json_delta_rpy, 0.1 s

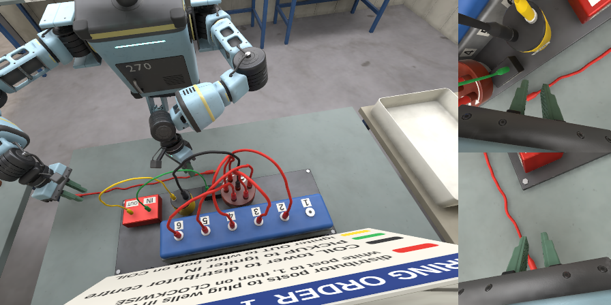R 546 -289 83, 10 30 -95, 99 -16 5, 23. L 532 94 98, 24 16 -96, -73 -62 -29, 23. Base. Camera 905 207 765, -54 5 -84, 16 99 -4

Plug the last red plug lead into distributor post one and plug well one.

{"right": {"position": {"x": -3.1, "y": -6.0, "z": -1.2}, "rotation": {"roll": -2.8, "pitch": 0.4, "yaw": 0.7}}, "left": {"position": {"x": -2.6, "y": 4.9, "z": -2.1}, "rotation": {"roll": 1.4, "pitch": 2.2, "yaw": -2.9}}}
